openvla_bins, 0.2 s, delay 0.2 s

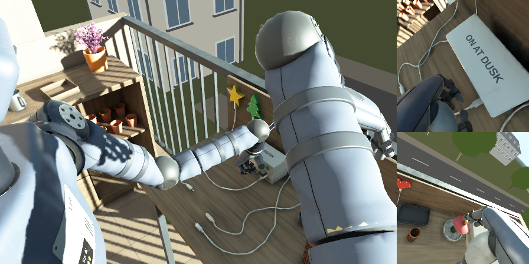R 214 29 494, 7 79 61, 98 -18 12, 96, tips 15 -12 123, 21 106 124, 4 106 125, -13 107 122, -28 104 102. L 209 156 1103, 38 88 28, 52 5 -85, 6, tips 18 -32 105, 18 -62 107, 7 -45 64, -10 -42 57, -22 -41 52. Base. Camera 1638, -7 -79 -61

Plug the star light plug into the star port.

128 128 128 128 128 128 255 128 128 128 128 128 128 128 128 128 128 128 128 128 128 128 100 128 128 143 160 158 23 128 128 128 128 128 128 128 128 131 128 128 129 128 129 130 128 128 128
